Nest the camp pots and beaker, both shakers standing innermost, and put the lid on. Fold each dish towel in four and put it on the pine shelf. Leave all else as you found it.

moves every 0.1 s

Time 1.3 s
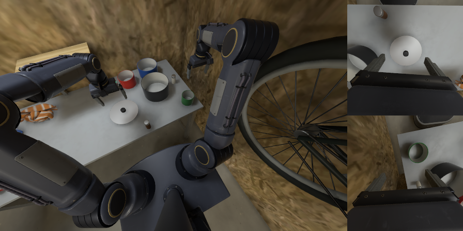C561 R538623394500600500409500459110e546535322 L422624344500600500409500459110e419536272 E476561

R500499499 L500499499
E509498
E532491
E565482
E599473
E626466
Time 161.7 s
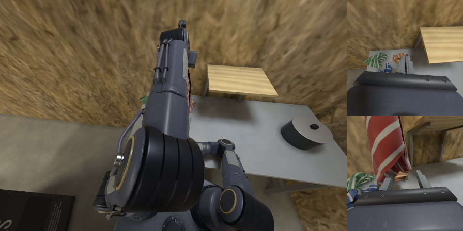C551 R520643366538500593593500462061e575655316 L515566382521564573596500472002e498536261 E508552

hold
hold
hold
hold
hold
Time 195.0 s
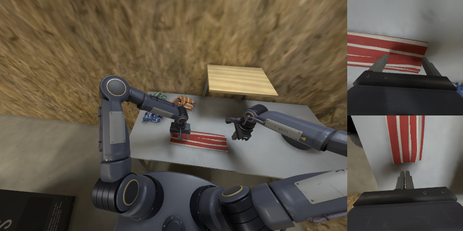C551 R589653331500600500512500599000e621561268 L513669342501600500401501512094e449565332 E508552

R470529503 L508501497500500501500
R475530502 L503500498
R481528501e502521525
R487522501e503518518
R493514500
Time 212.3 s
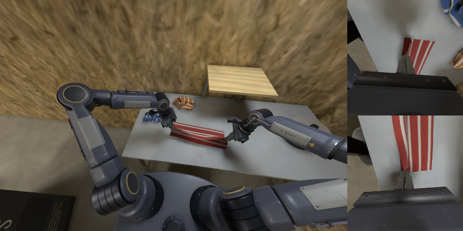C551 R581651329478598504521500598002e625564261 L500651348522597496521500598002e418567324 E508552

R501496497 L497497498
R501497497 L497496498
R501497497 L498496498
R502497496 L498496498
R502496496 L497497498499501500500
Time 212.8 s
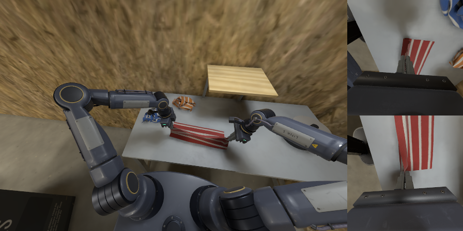C551 R582650328478598505521500598002e625563259 L499649347522597496521500598002e417566322 E508552

R501496496 L497497498
R501496497 L497497498
R502496497501500500500 L497496498
R502496497 L497496498
R501497496 L498497498
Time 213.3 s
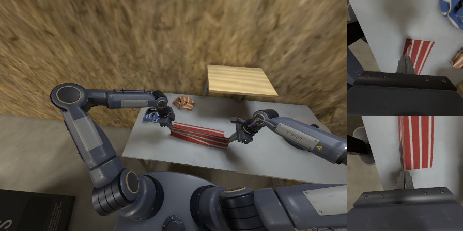C551 R583648327478597505521499598002e624561257 L498648347522597495521500598002e416565321 E508552

R501497497 L498498498500500501500
hold
hold
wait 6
R499500498 L499500498
R499501496 L499501495
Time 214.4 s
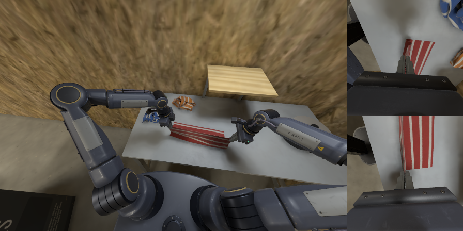C551 R584647326478597505521499598002e624561256 L497648346522597495521500598002e416564321 E508552

R498502491 L498502491
R497503488 L497503487
R496504485499500501500 L496504484
R496505484 L496505484
R496506483 L496506483
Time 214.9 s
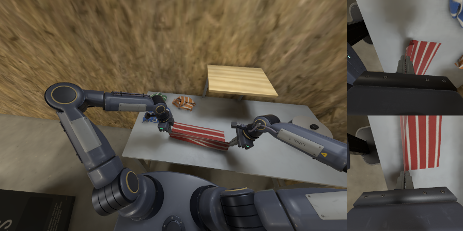C551 R582650320477597505521500598002e624560252 L496650339522598495521500598002e415563319 E508552

R496507484 L496507483501500499500
R496508484 L496509482
R496510484 L496510483500500500500
R496512484 L496511484
R496512485 L496512484
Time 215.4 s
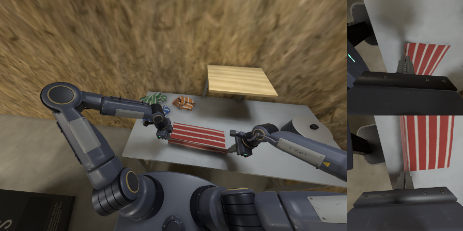C551 R581655313477597505521500598002e623559249 L495655332522597496521500598002e415561317 E508552

R497512486 L496512485
R497511487 L497511486
R498508489 L498508489e499504503
R499504493 L498505493
R499502496
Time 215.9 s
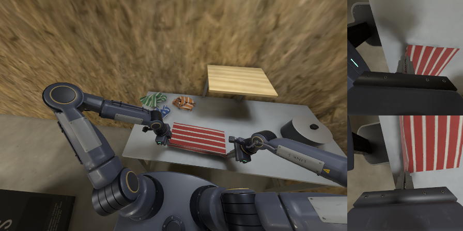C551 R580660307477597505521500598002e623559247 L494660326522597496521500598002e415562318 E508552

hold
hold
hold
R500497502 L500498501
R501496505 L501496504
R501493510 L502493510
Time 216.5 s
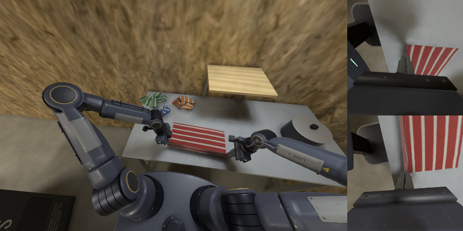C551 R580659309477597504521500598002e623559248 L494659327522597495521500598002e415562318 E508552

R502490515 L503490515
R503487519500500499500 L503488519
R503486520 L503487520
R503488521 L504488521499500500500
R504490521499500500500 L504490521498500500500
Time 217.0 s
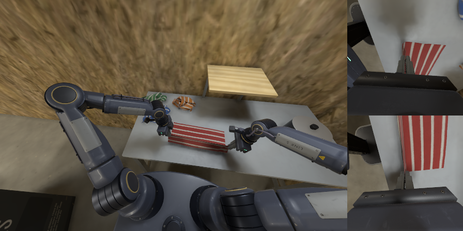C551 R581653319478597504521500598002e624560253 L496653338522597494521501598002e415563319 E508552

R504495522498500500500 L504495522496500501500
R504499522497500501500 L504499522494500501500
R504502522497500501500 L505503522493500502500
R505504522496500501500 L505504522492500502500
R505505521496500500500 L505505521492500502500e512523519
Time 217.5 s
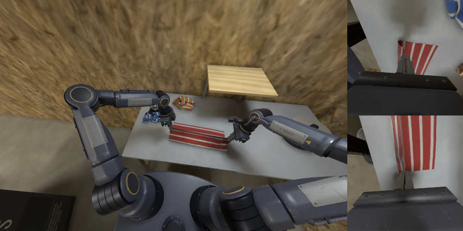C551 R584654331476597498521507598002e626566263 L498654349519597483521513597002e419570327 E508552

R505507521496500500500 L504507521492500502500
R504509520496500501500 L504509520492500502500
R504512518495500501500 L504511519492500502500
R504514517496500501500 L503514518491499502500
R503515517496500500500 L503515516491499502500
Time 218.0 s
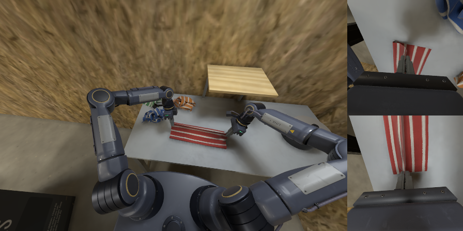C551 R586659339475596491521514597002e627575276 L500659358517594470520527594002e427581335 E508552

R503515516496500500500 L503515515492500502500
R503514514496500501500 L503515514493501502500
R503514512497501501500 L502515512493500502500
R502514510497500500500 L502515510494500501500
R502515509498500500500 L501515509495500501500
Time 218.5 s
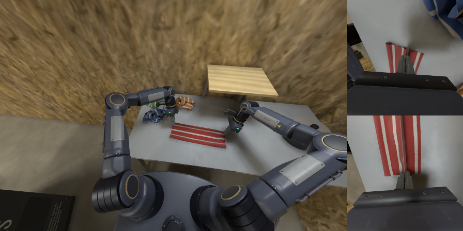C551 R587667347474595484521521596002e626584285 L502667366514589456520541589002e436592341 E508552

R501514508498500500500 L501514508496500501500
R501513506 L501513506497500501500
R501512505498500500500 L501513505497500501500
R501509504 L500509504497500501500
R500505502499500501500 L500506503
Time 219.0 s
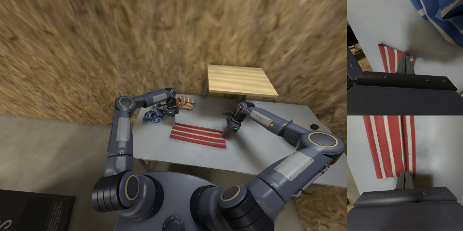C551 R588674351474595482521524595002e625590290 L502674369512586451519547586002e443600343 E508552

hold
R499500499
hold
hold
R500499500500500500510 L500499499500500500510
R500499500500500500504 L500499499500500500504
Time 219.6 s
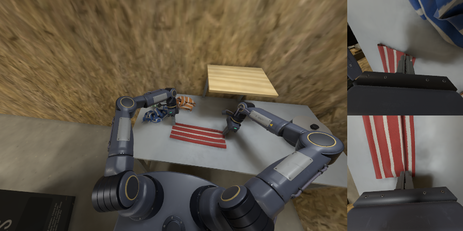C551 R588674351473595482521524595003e625591291 L503674370512586451519546587002e444600344 E508552

R500499500500500499507 L500499500500500500507
R499499500
R499498501501500500503 L499498501499500500504
R500498501 L499498501
R500499502502500500508 L500498501500500500505
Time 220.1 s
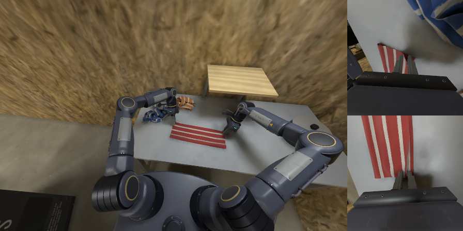C551 R588674351473595482521524595017e625591291 L503674370512586450519547586018e444601344 E508552

R500499503503500499500 L501498502501500499500
R500498504504500499504 L501497504503500499504
R501497506506500498500 L501496507505500499500
R502496508508500498504 L501496508507500499503
R502493507509500498500 L500493508509500498500
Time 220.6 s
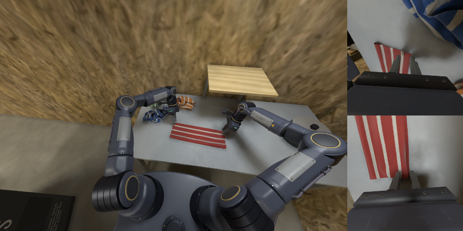C551 R589673355476597492521513597025e625589290 L503672374513589457520540589025e444599344 E508552

R502489507510500498503 L499490507511500497503e486489497
R502483505510500498500 L498484505513499497500
R503478502509500498503 L498480504515499496500
R506476495508500497500 L498480502514497497500
R509476488506500496504 L498484499511494499504
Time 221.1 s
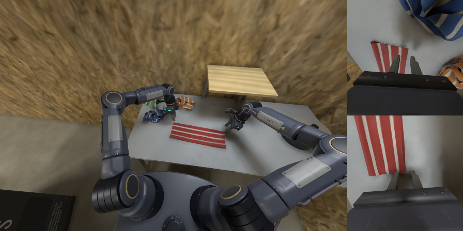C551 R592664356480598507521497598036e627582282 L503665376519596479518518597032e435589340 E508552

R514478477502500494500 L498492496505489501500
R518478467498500493503 L499497494501484502500
R520479460496500492500 L499501493499482502500
R520479459496500493504 L500501492499482502500
R521479458496500492500e493473467 L499501492499482503500
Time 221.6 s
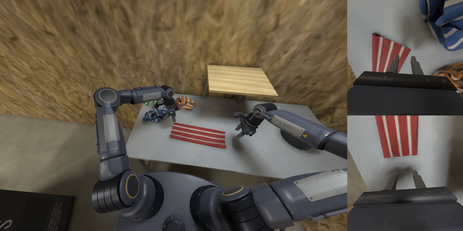C551 R600654341491599505521497598042e626567267 L503664374520597485493516598032e432582337 E508552

R520480460496501493500 L499500492499482503503
R516484468497501494500 L499500493499482503500e499494497
R511488477497500496500 L499500493498482502504
R505493487 L499501492498482502500
R501497495499500499500 L499501492499482503500
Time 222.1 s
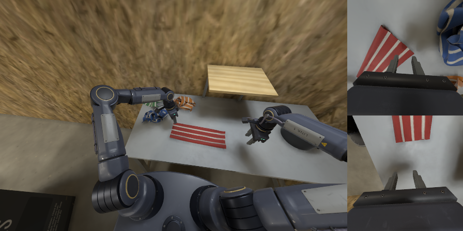C551 R608647326500600500521500598042e621557256 L503664370519598490458518589036e431578335 E508552

L499500492499482503500
L499500493499482503503
L498500493499482503500
L499501491499482503500
R500499499 L499501492499482502500
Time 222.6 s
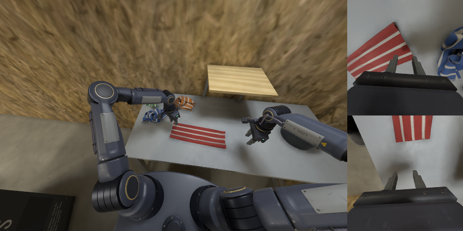C551 R608647326500600500521500598042e621557256 L502665366516598494431516571039e433571333 E508552

L499501492499482502500
L499500492499482502500
L498500493499482503503e505493498
L498501492498483503500
L499501492498482503504
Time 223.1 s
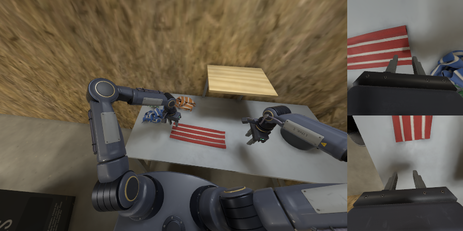C551 R608647327500600500522500598042e621557256 L502666363514599496413514548039e436567332 E508552

L499500492499482503500
L499500493499483502505
L498500494499486502500
L499500495499490501500
L499499497500495501500
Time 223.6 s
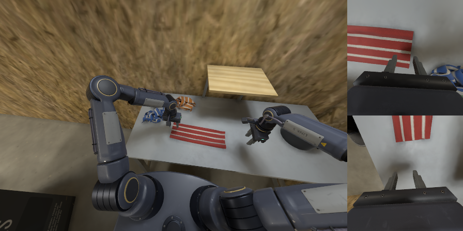C551 R608648326500600500521500598042e621557256 L502666360511599497403511522044e439563330 E508552

hold
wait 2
L500501499
L500503499
L499505499
L499506499
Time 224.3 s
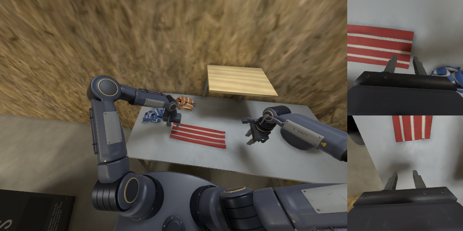C551 R608648326500600500521500598042e621557256 L502667360510599497403511521044e440563330 E508552

L499506498
L499506499
R499499499 L499505499
L499505499
L499505499
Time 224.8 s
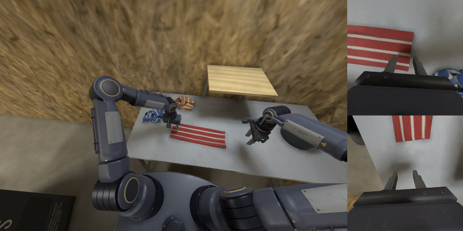C551 R608647326500600500521500598042e621557256 L502671360510599497403511521044e441565331 E508552

L499506499
L500505499
L500505499
L500505499
L499506499
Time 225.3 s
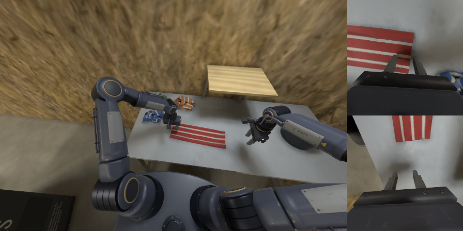C551 R608647326500600500521500598042e621557256 L502674360510599497403511521044e442566332 E508552

L499506499
L499506499
L499505499
L499505499
L499505499
